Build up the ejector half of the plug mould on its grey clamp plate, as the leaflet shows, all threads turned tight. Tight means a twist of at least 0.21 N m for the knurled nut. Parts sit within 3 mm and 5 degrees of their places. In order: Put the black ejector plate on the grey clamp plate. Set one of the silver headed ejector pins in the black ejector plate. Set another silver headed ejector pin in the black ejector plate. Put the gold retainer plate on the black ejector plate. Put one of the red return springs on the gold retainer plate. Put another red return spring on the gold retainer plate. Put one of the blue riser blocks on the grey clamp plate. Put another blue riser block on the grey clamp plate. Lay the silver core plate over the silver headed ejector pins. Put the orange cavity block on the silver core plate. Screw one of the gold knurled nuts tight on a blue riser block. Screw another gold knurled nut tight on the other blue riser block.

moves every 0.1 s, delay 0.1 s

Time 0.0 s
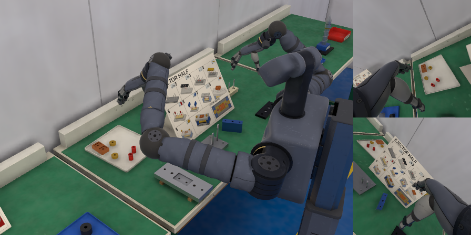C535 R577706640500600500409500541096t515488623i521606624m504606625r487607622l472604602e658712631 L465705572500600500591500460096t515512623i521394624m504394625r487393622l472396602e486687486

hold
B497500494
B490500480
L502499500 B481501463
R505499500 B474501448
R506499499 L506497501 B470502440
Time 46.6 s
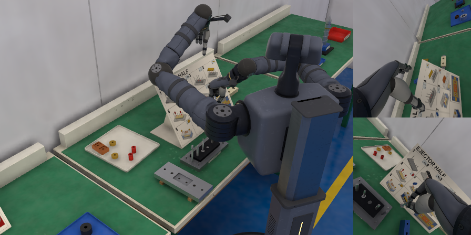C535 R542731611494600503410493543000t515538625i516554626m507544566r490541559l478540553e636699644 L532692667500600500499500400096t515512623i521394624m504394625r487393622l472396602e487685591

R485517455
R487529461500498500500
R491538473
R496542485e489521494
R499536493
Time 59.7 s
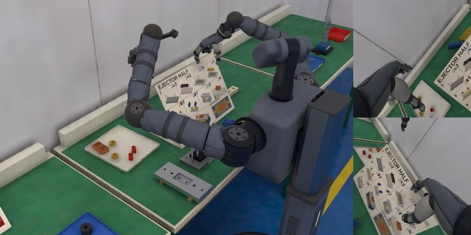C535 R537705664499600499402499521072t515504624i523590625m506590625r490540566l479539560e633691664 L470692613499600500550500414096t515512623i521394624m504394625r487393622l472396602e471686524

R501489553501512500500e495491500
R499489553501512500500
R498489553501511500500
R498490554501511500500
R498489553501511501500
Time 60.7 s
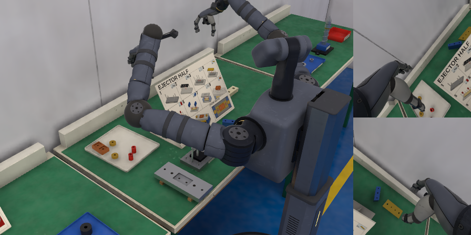C535 R537695723499600500419499558072t515504624i523590625m506590625r490540566l479539560e613682663 L470692613499600500550500414096t515512623i521394624m504394625r487393622l472396602e471685524

R498539531501508500500
R499549519501506500500
R499553508501504500500e515527505
R500555502e519528505
R499555500e515527503
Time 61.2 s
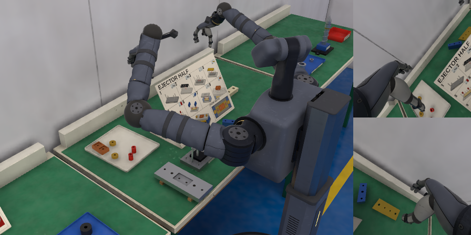C535 R537719735499600501426499567072t515504624i523590625m506590625r490540566l479539560e608690664 L470692613500600500550500414096t515512623i521394624m504394625r487393622l472396602e471686524

R499555500e512525501
R499555500
R500555500
R500554500
R500553500
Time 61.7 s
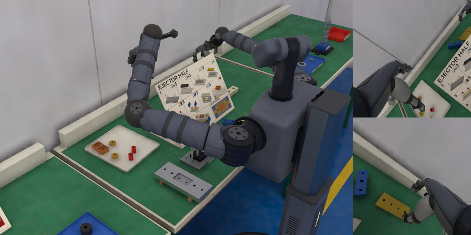C535 R536749735499600501426499567072t515504624i523590625m506590625r490540566l479539560e613704664 L470692613500600500550500414096t515512623i521394624m504394625r487393622l472396602e471686524

R500549499
R500538499
R500525500
R500512500
hold
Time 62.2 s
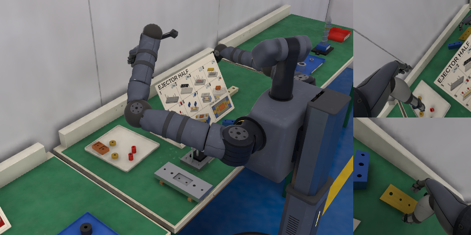C535 R536770735499600501426499567072t515504624i523590625m506590625r490540566l479539560e611714663 L470692613500600500550500414096t515512623i521394624m504394625r487393622l472396602e471686524

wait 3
R500500500
hold
R500499500
hold
hold
R500500500
R500501500
R500507500
R500513499
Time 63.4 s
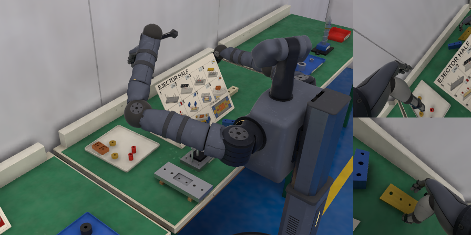C535 R536770735499600501426499567072t515504624i523590625m506590625r490540566l479539560e611715663 L470692613500600500550500414096t515512623i521394624m504394625r487393622l472396602e471686524

R500513499
R500511499
R500506500
hold
hold
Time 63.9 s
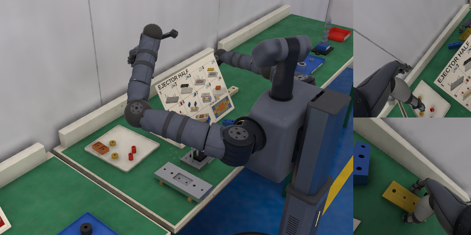C535 R536776735499600501426499567072t515503624i523590625m506590625r490540566l479539560e610717662 L470692613500600500550500414096t515512623i521394624m504394625r487393622l472396602e471686524

hold
Rt500508500i500491500m500492500
Rt500512500i500487500m500488500
Rt500512500i500487500m500488500
Rt500511500i500489500m500488500
Rt500504500i500497500m500497499
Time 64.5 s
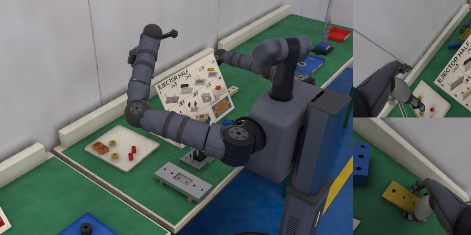C535 R536776735499600501426499567053t515512625i523579625m506580626r490540566l479539560e610717662 L470692613500600500550500414096t515512623i521394624m504394625r487393622l472396602e471686524

Rt502519498i499492499m500492498r500500497l500500498
R501501499t503533492i499485497m500486495
Rt503538490i499482496m499483494r500500497l501500497
Rt503538489i498479496m499480494r500500497
Rr500500497l501501498
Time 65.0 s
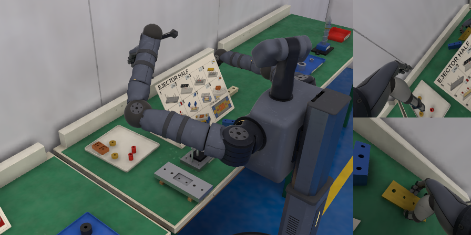C535 R536776735499600501426499567050t515514624i524579625m506579625r490540563l479539557e610717662 L470692613500600500550500414096t515512623i521394624m504394625r487393622l472396602e471686524

Rr500500497l500500498
Rr500500497l500500498
hold
R500497500r500501497l500501498
R500491500e505492501
R500481500
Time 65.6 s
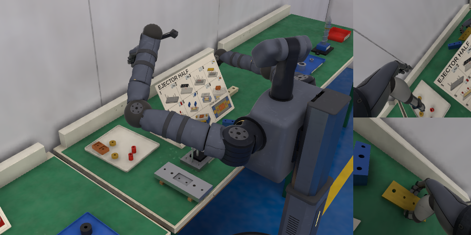C535 R536776735499600501426499567050t515514624i523579625m506579625r491540559l479540554e610717662 L470692613500600500550500414096t515512623i521394624m504394625r487393622l472396602e471686524

R500470500501500501500r499501499l500501498
R499460499
R500453499
R500452499r500501499
R500455499
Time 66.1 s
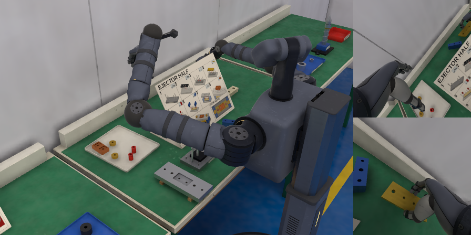C535 R536761735498600501426498567050t515514624i523578626m506578625r490542557l478541551e613710664 L470692614500600500550500414096t515512623i521394624m504394625r487393622l472396602e471686524

R500462499
R500471499499500499500
R500483499
R499491499
hold
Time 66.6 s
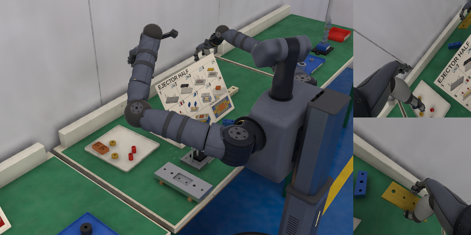C535 R536744735499600500426499567050t515514624i523578626m506578625r490542556l478542551e613703664 L470692614500600500550500414096t515512623i521394624m504394625r487393622l472396602e471686524

hold
hold
hold
hold
R500497498
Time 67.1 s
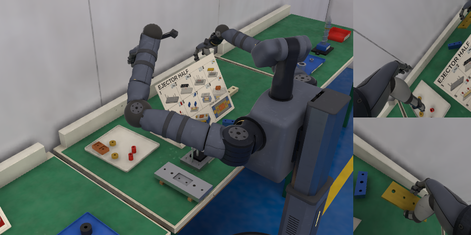C535 R536744735500600500426499567050t515514624i523578626m506578625r490542556l478542551e613703664 L470692614500600500550500414096t515512623i521394624m504394625r487393622l472396602e471686524

hold
hold
hold
hold
R501495499e502494500 L500497499
R501490499e502490500 L500493499e500493500
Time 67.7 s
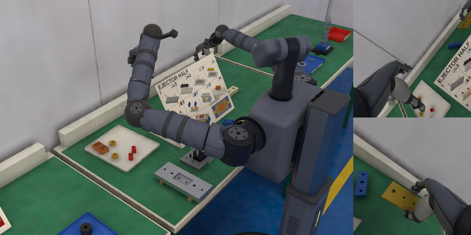C535 R536744735500600500426499567050t515514624i523578626m506578625r490542556l478542551e613703664 L470692614500600500550500414096t515512623i521394624m504394625r487393622l472396602e471686524

R500484499e501487500 L501488498e500488500
R500481498e500485500 L501483498e500485500
R500478498e500481500 L500479498e500482501
R500474498e500477500 L501476499e500478501
R500472499e500476500 L501475499e501476501
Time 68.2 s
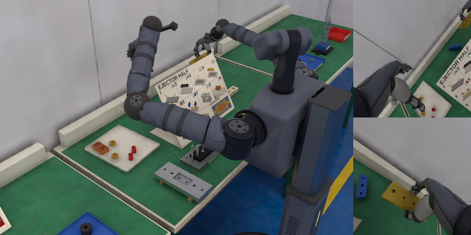C535 R536735735499600500426499567050t515514624i523578626m506578625r490542556l478542551e613696665 L470683614500600500550500414096t515512623i521394624m504394625r487393622l472396602e471679525

R500477499e500480500 L501480498e500481500
R500478499e500482500 L500481498e500482500
R500480499e500483500 L500482499e500483500
R500480499e501482500 L500483499e500483500
R501482499e501483500 L501484499e500484500
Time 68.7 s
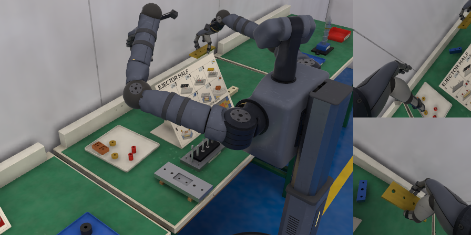C535 R536724735500600500426499567050t515514624i523578626m506578625r490542556l478542551e613685665 L470672614500600500550500414096t515512623i521394624m504394625r487393622l472396602e471668525

R501480499e500484500 L500483498e500484500
R500481499e500484500 L500483498e499484500
R500479499e500480500 L500481499e500481500
R500480499e501481500 L500482499e500482500
R501481499e501483500 L501484498e500484500
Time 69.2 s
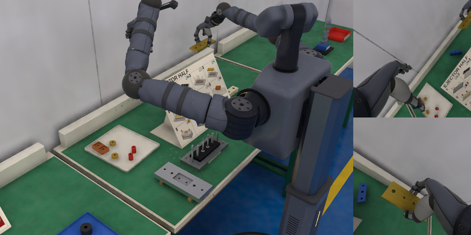C535 R536715735500600501426499567050t515514624i523578626m506578625r490542556l478542551e613675665 L470663614500600500550500414096t515512623i521394624m504394625r487393622l472396602e471658525

R500482498e500485500 L501485498e499486499
R500478499e500482500 L500481499e500482500
R500479499e500481500 L500481499e500482500
R501480499e501482500 L501482498e500483500
R500481498e501483500 L501483498e500484500
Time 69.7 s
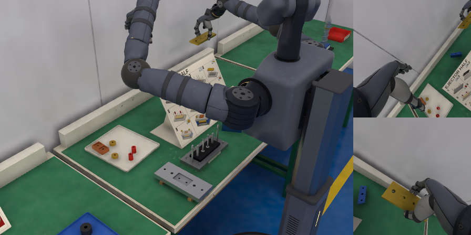C535 R536706735500600500426499567050t515514624i523578626m506578625r490542556l478542551e613666665 L470654614500600500550500414096t515512623i521394624m504394625r487393622l472396602e471649525

R500482499e500484500 L500484498e500485500
R500483499e500485500 L500486499e499485500
R500479499e500481500 L500482499e499481500
R500475498e501478500 L501478498e500479500
R501477498e501480500 L501480498e500481500
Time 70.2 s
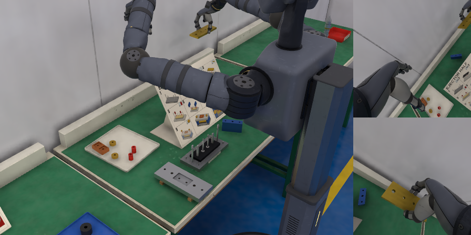C535 R536696735499600500426499567050t515514624i523578626m506578625r490542556l478542551e613657665 L470645614500600500550500414096t515512623i521394624m504394625r487393622l472396602e471640525

R501479498t502538490m500481495r500501500e500481500 L501481498e500482500
R500477499e500480500 L500479499e500481500
R500477499e500480500 L500480499e500481500
R500479499e500481500 L500481498e500481500
R501480499e500482500 L501483498e500483500
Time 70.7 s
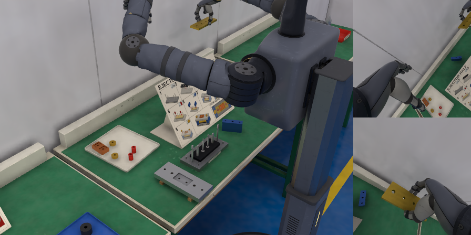C535 R536686735499600500426499567050t514514624i523578626m507578626r490543556l478542551e613646665 L470634614500600500550500414096t515512623i521394624m504394625r487393622l472396602e471629525

R501483499e501484500 L501485498e499485500
R500487498e501486500 L501490498e499488499
R500493498e501492500 L500495498e499494499
Le500498501
hold
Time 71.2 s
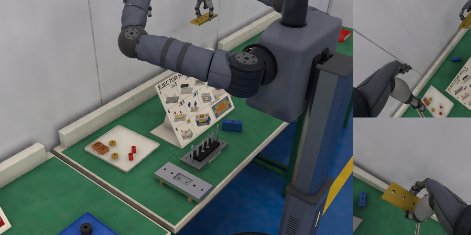C535 R536681734499600501426499567050t514513624i523578626m507578626r490543556l478542551e613639665 L470629613500600500550500414096t515512623i521394624m504394625r487393622l472396602e471622524

hold
Rt504538489
hold
R499499492
R497503482
R496509469
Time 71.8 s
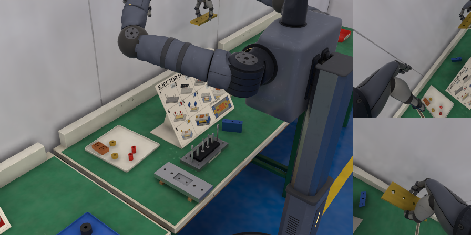C535 R536681734499600500426499567050t514513624i523578626m507578626r490543556l478542551e614639665 L470629614500600500550500414096t515512623i521394624m504394625r487393622l472396602e471622524

R495512458
R494514451
R493514449500499500500t505538489
R493515449
R493515449e510502499
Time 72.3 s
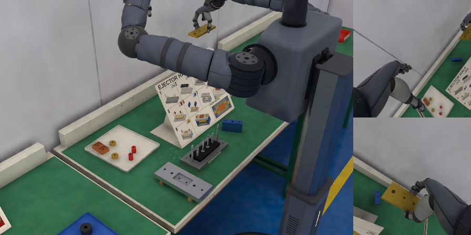C535 R533689712499600501426499567050t514513624i523578626m507578626r490543556l478542551e626643665 L470629614500600500550500414096t515512623i521394624m504394625r487393622l472396602e471622524

R494515449
R495514449499499501500
R496515448
R497514448500499500500 L501499499
R498513448
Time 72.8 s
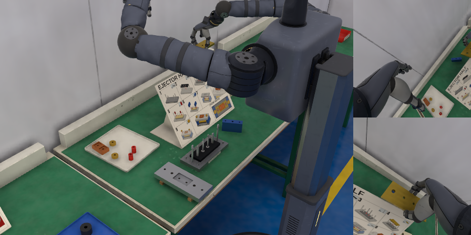C535 R530699684499600501425498566050t515513624i523578626m507578626r490543556l478542551e630647664 L470629613500600500550500414096t515512623i521394624m504394625r487393622l472396602e471622524

R498513448
R499512448499499500500e491508499
R501512448e489508499
R502511448500499500500e486511498
R502512447e483515497
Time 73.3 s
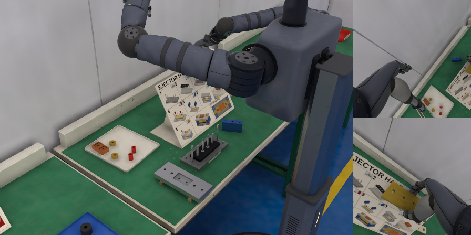C535 R529707656499600501424498565050t515513624i523578626m507578626r490543556l478542551e626652663 L470629614500600500550500414096t515512623i521394624m504394625r487393622l472396602e471622524

R502511447500499500500e480516496
R504511447e478517495
R504510448500499500500e476519493
R503510448e472521490
R503511447e468522487
